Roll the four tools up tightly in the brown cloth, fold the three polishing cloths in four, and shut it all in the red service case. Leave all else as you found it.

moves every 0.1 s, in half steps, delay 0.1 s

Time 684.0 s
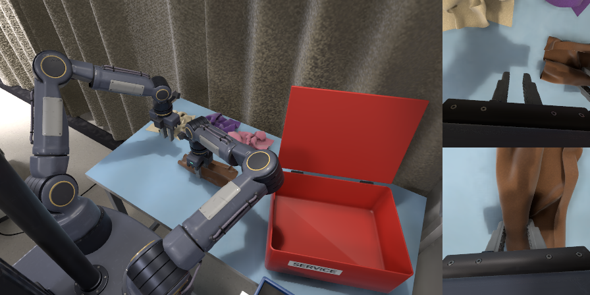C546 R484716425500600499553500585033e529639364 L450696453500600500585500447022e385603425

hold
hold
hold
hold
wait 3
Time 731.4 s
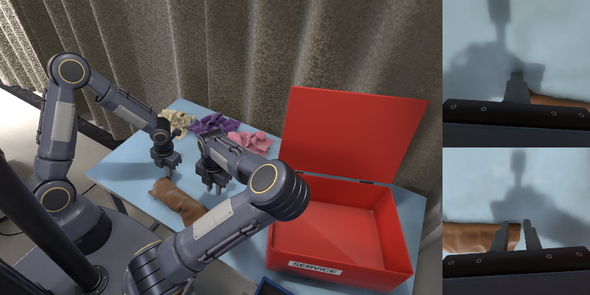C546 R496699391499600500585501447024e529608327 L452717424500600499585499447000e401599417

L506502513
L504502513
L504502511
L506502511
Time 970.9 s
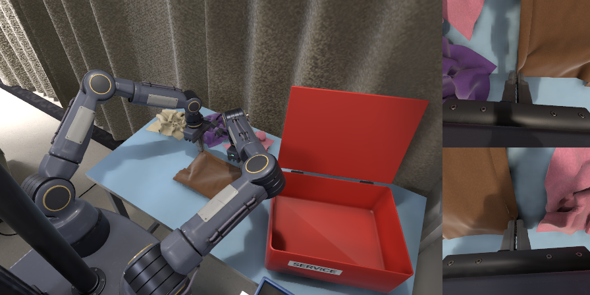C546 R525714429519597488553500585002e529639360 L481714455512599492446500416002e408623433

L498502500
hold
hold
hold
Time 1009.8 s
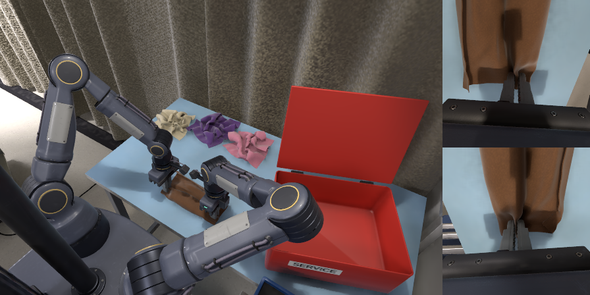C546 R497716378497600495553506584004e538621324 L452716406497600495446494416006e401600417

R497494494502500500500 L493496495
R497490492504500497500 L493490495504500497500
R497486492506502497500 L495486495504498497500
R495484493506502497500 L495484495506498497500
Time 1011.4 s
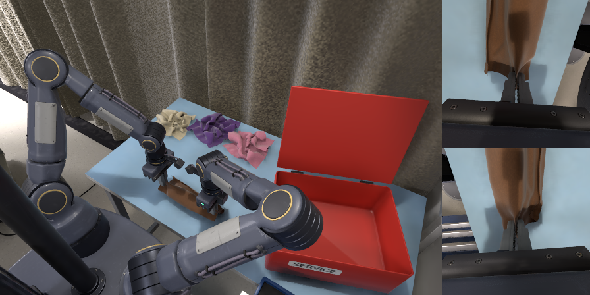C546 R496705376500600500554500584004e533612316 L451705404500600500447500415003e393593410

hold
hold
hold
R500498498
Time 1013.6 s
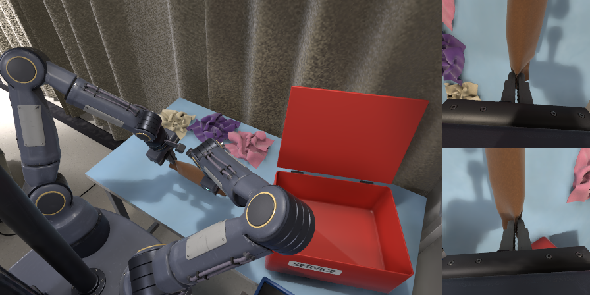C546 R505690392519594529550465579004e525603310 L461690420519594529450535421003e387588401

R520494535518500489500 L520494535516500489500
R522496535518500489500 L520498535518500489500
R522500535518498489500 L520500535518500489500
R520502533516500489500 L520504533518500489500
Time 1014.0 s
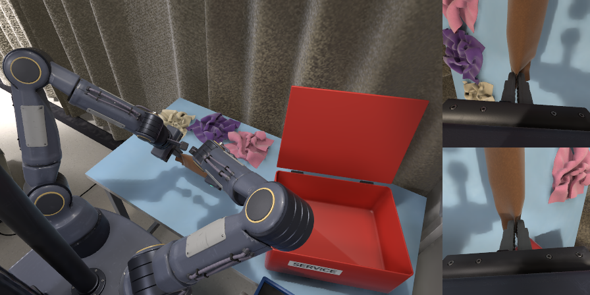C546 R510689399526588540547452574004e526604312 L465689427526588540453548426003e390588401

R520504533518500489500e515516518 L520504535518500489500
R520504533518500489500 L520504533516500489500
R519504527516500489500 L517504529514500489500
R516502524513500492500 L514502524515500491500
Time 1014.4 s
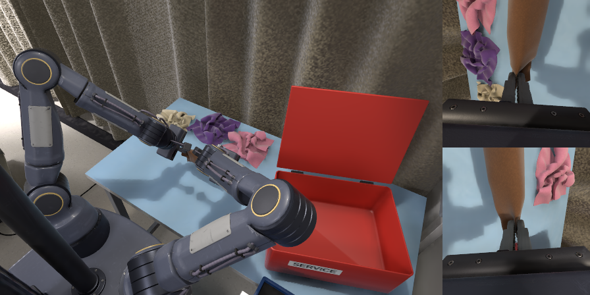C546 R514690405531581549543442569004e528606315 L469690433531582549456558431003e393588401

R509500517509500492500 L509502517511500494500
R506500511507500495500 L504500510
L501500504504500497500
hold
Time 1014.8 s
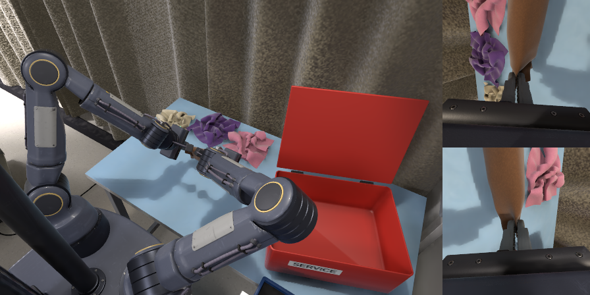C546 R516691409534577554541436565004e530608317 L472691437534577554459564435003e397589402

L498498498
hold
hold
hold
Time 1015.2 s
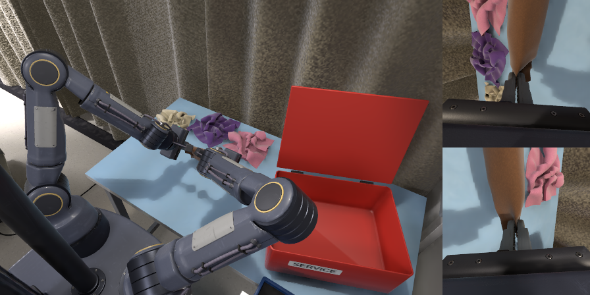C546 R516691409534577554541436565004e530608317 L472691437535577554459564435003e397589402

hold
hold
hold
hold
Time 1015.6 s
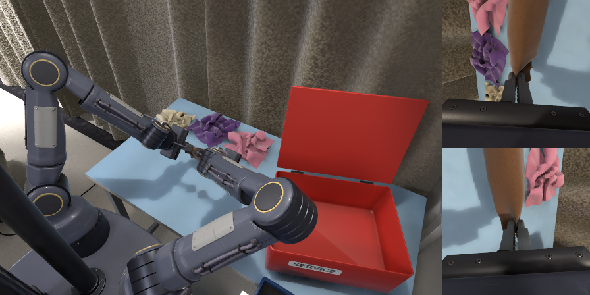C546 R516691409534577554541436565004e530608317 L472691437535577554459564435003e397589402

hold
R497500496502500498500 L498500498
R497502494504500497500 L495502497504500497500
R495506493507500495500 L493506493507498495500
R494508491511500494500 L492510491511498494500
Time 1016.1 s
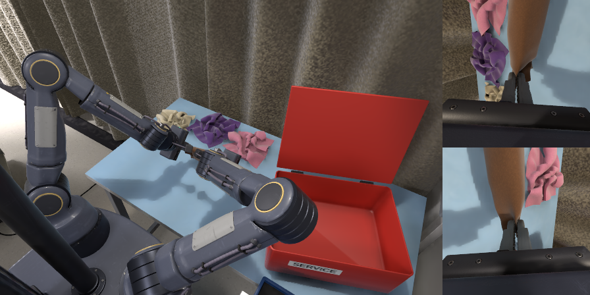C546 R516692408536575556539434564004e530609317 L471692436536575556460566437003e398590402

R494512489513500492500 L492510491513500494500
R494512489513502492500 L492510489513500492500
R492512489513502492500 L490510490513500492500
R490510490513500492500 L492512489513500492500
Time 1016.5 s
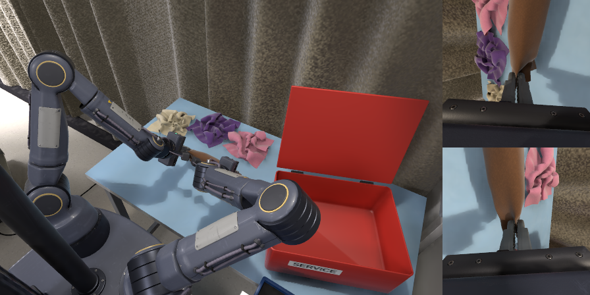C546 R515694406540568562536426557004e533612319 L470694434539568562464573443003e401591402

R492512487513500492500 L492512489513500492500
R492510487513500492500 L492512487511498492500
R492510487511500492500 L492510487511498494500
R490512488509500494500 L492510487509500494500
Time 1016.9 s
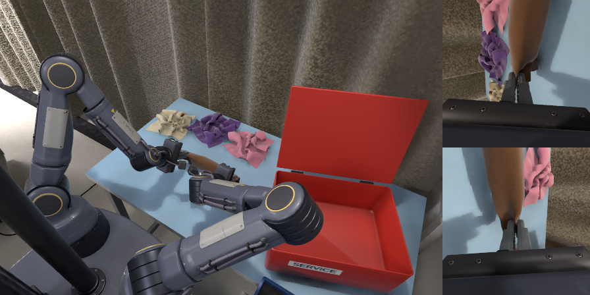C546 R513697404543560567532420551004e536617321 L469697432542561568468580448003e406594404

R490512488506500497500 L490512488
R490512488504500497500 L490512490504500497500
R492514487504500497500 L490514488504500497500
R492514487504500497500 L492514487504500497500
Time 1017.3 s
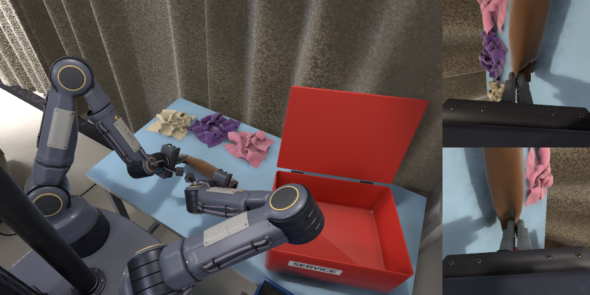C546 R512700402544557569531418549004e538621323 L467699430543558569469582451003e409595405

R492514487504500497500 L490514488504500497500
R490512488 L490514488504500497500
R490514488 L489514486
R489512486 L490514488
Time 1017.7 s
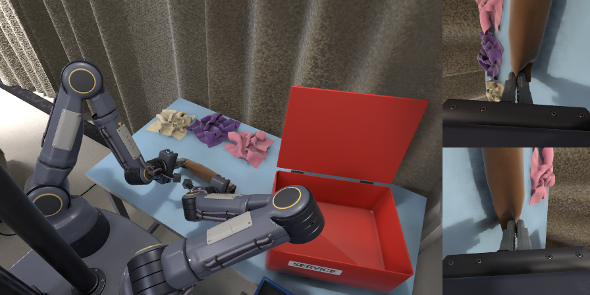C546 R510703399544556570530417547004e540626326 L465703427544556570471583453003e415599407

R489514484498500502500 L489514486498500502500
R489514484494500503500 L489516484495500505500
R489516484491500506500 L489514484491500506500
R489514484491500506500 L489514484489500506500
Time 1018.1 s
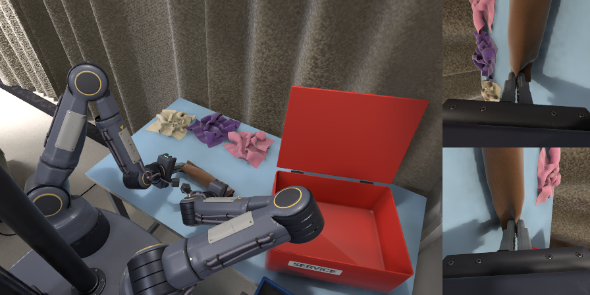C546 R508706396543559568532419550004e541628327 L464706424543559568468581450003e417600407

R489512484489500506500 L487514484489500506500
R489514484487500508500 L487514484487500508500
R489512486485500509500 L487512486486500511500
R489512486482502511500 L489512486482500511500
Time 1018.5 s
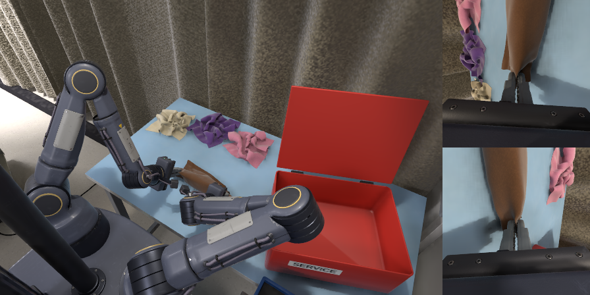C546 R506709393540566564535425556004e540626327 L462709422540566563465575444003e415599407

R489512486480500512500 L489512486480500512500
R489512486480500512500 L489512486480500512500
R489510486482500513500 L489510484480500514500
R489510486482500513500 L489510486482500511500
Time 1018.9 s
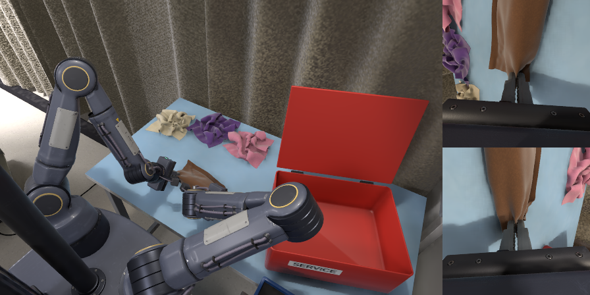C546 R504712390533578552542438566004e537620324 L460712418533579552458562433003e410596406

R492506487485500509500 L492506489485500509500
R495504493491500506500 L495504493491500506500
R497502496494500503500
hold
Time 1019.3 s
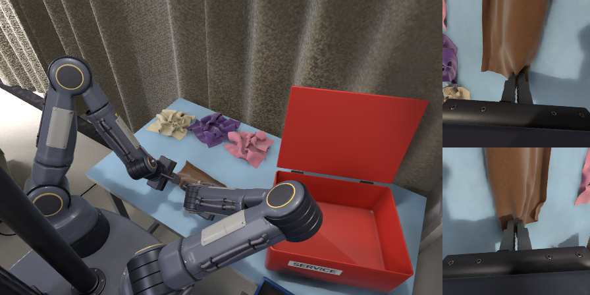C546 R503713389529584546545445571004e536618323 L459713417529584546456555429003e408595406

R498498498 L498500498
hold
hold
R500494500502500498500 L498494500
R500488500 L498488502502500500500
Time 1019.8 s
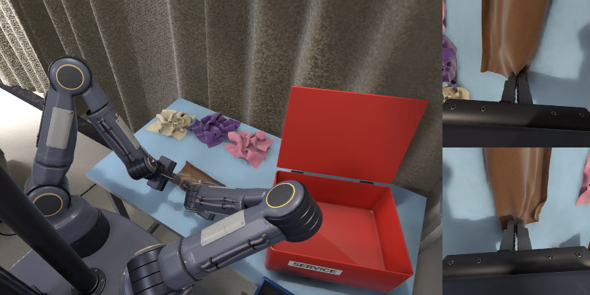C546 R503713389529584546545445571004e536618323 L459713417529584546456555429003e408595406

R500478502504500497500e496490489 L501478504504500497500
R503470506508500497500 L501470506506500497500
R505462507509500494500 L503464506507500495500
R503460508507500495500 L501462506509500494500
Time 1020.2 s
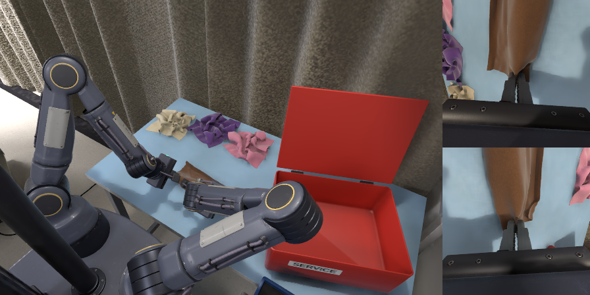C546 R504709389531582549544443569004e535616321 L459709418530582548456557430003e406593404

R503460508507500495500 L502462510509500494500
R504462510509500494500 L504462511509500494500
R508464513511500492500 L508466513509500494500
R511466516511500492500 L509466517511500494500
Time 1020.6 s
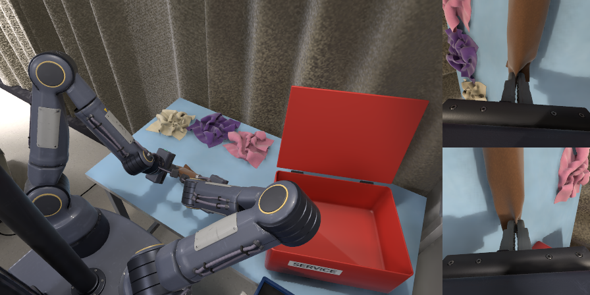C546 R505701392534577554541436565004e530609316 L461701420534577554459564435003e400589401

R514470520511500492500 L512470522511500494500
R514470524511500492500 L515470526511500492500
R515470526513500492500 L515470526513498492500
R515470526513500492500 L515472526513498492500
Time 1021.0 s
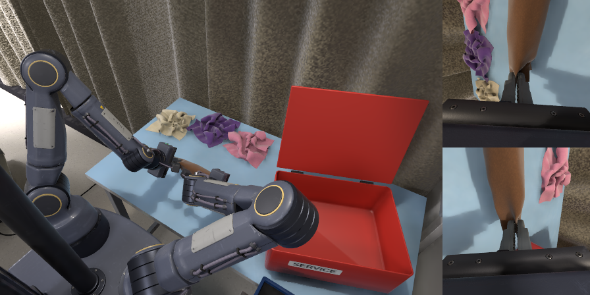C546 R508695396538571560537429560004e529607315 L464695424537571559462570440003e398589400

R517474526511500494500 L515476526511500494500
R517480527511500494500 L515482530511500494500
R520490531509500494500 L518490531511500494500
R520498535509500492500 L520496533509500494500
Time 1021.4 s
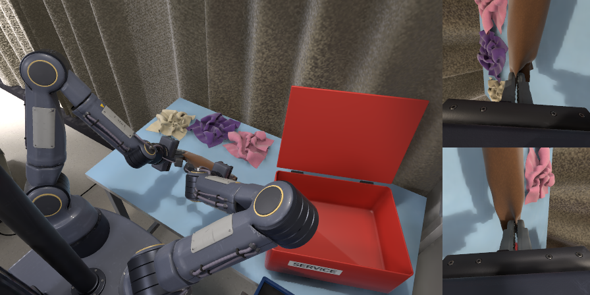C546 R512690402541564565534423554004e530609316 L467691430540565565465576445003e399589401

R522502535509500494500e524534520 L520500535507500495500
R520502533509500494500e523534518 L520504535507500495500
R522502533507500495500 L520504535509500494500
R520502535507500495500 L520504535509500494500
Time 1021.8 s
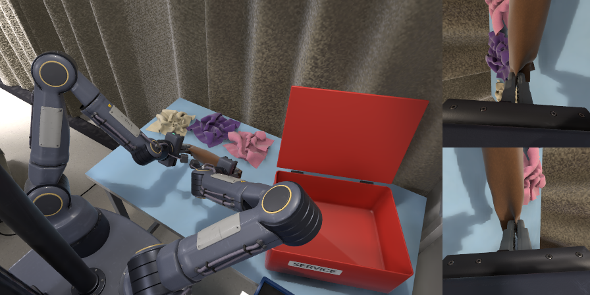C546 R516691408543560568532420550004e534613319 L471691437542560568468580449003e402592404

R520504533507502495500 L520504533507500495500
R517506529507502495500 L517506529507500495500
R511508518507500495500 L512508520505500495500e520514511
R506512509 L504512510506500497500
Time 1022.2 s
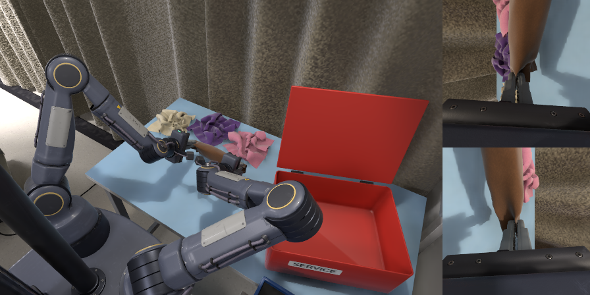C546 R520692415545555570529416547004e536619323 L476693444544555571470583453003e406595407

R498516498504500497500 L497516496504500497500
R495520493 L492520491
R492520487502500500500 L492520489502500498500
R492520487504500499500 L492520489
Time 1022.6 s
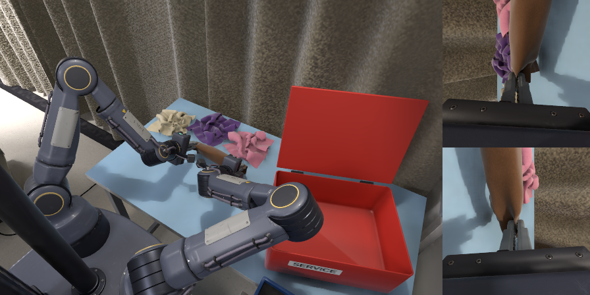C546 R521696416546552572528415544004e539623326 L476696444545553572472585455003e410598409

R492520487 L492522487502500500500
R492522489502500498500 L490522488502500500500
R492520489502500498500 L490520490504500497500
R492518489 L492518491
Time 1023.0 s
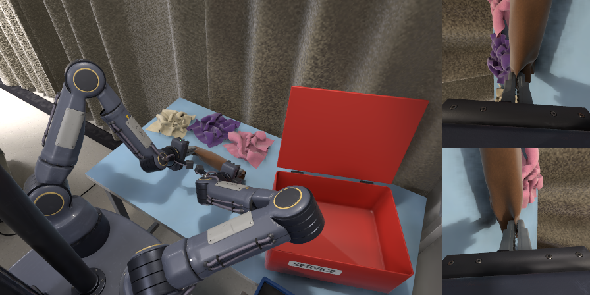C546 R519701414546551573527414543004e541629328 L475701442546552572472586456003e414602412

R494512491 L495512493
R497508494 L495508495
hold
R498500498
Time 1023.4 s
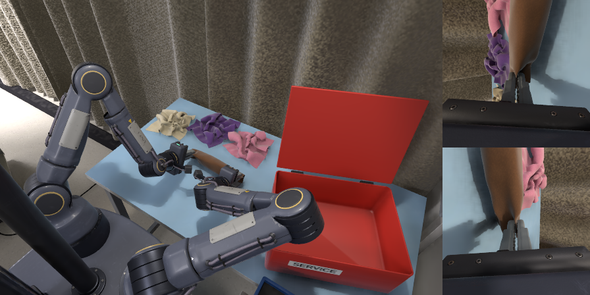C546 R519704412546550573527414543004e542631328 L474704441546551573473586457003e416604413

hold
hold
hold
R498500498 L495500497
R495502497 L495502495
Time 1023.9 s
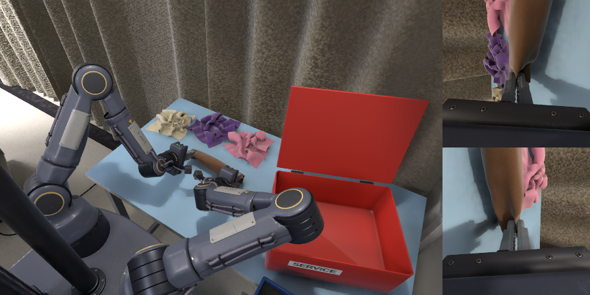C546 R519704412546550573527414543004e542631328 L474704441546551573473586457003e416604413

R493504493502500500500 L493504493502500500500
R492506489 L492506491
R494508487 L492508487
R492508487 L492508487
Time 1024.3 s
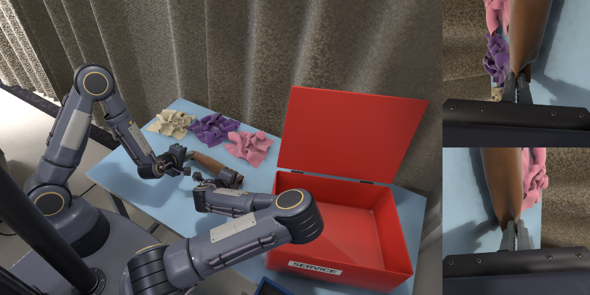C546 R518705411546550573527413542004e542633329 L473705439546550573473586458003e418605413

R490508488 L492506487
R490506488 L490506488
R490506488 L489506486
R490504488e504514501 L489506486
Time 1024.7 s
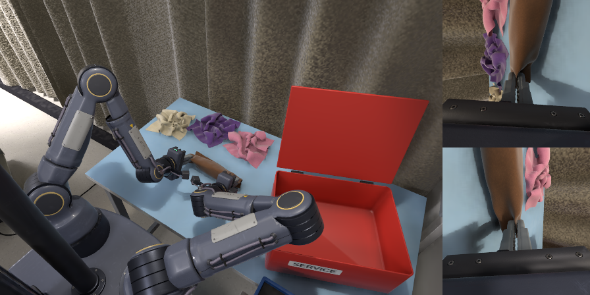C546 R516707409546550573527413542004e543635329 L471707437546550573473586458003e419606413

R491504485 L489504486
R491504485 L489504486500500500500
R489504486 L489502486
R489504486498500500500 L489504486
